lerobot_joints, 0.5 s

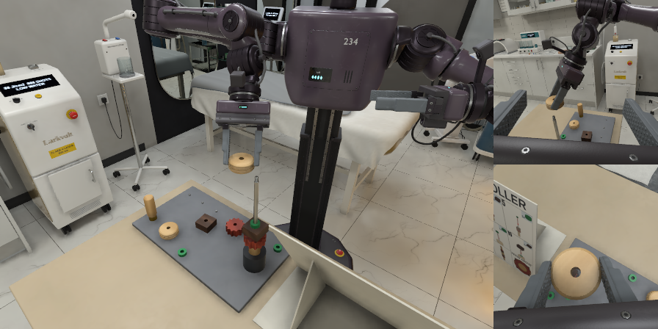R joints 114 55 -100 124 -72 -14 -33, 519 -165 1127, 56 11 -82, 19 -98 0, 53. L joints 43 63 -29 113 -43 48 -124, 449 84 1259, -4 -100 -7, -98 6 -21, 110. Torso joints 787. Base. Camera 1015 -24 1448, -81 -21 -54, -26 97 1
{"right_j1.pos": 113.6, "right_j2.pos": 55.0, "right_j3.pos": -100.1, "right_j4.pos": 124.0, "right_j5.pos": -71.5, "right_j6.pos": -13.6, "right_j7.pos": -32.9, "right_grip.pos": 48, "left_j1.pos": 43.1, "left_j2.pos": 62.5, "left_j3.pos": -29.1, "left_j4.pos": 113.4, "left_j5.pos": -42.6, "left_j6.pos": 47.5, "left_j7.pos": -123.9, "left_grip.pos": 100, "t1.pos": 786.9, "forward.pos": 0.0, "left.pos": 0.0, "turn_left.pos": 0.0}

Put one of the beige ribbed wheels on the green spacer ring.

{"right_j1.pos": 112.3, "right_j2.pos": 47.9, "right_j3.pos": -99.6, "right_j4.pos": 121.5, "right_j5.pos": -71.6, "right_j6.pos": -14.9, "right_j7.pos": -28.8, "right_grip.pos": 39, "left_j1.pos": 43.0, "left_j2.pos": 62.7, "left_j3.pos": -29.0, "left_j4.pos": 113.6, "left_j5.pos": -42.5, "left_j6.pos": 47.6, "left_j7.pos": -123.8, "left_grip.pos": 100, "t1.pos": 787.0, "forward.pos": -0.2, "left.pos": -0.1, "turn_left.pos": 0.0}
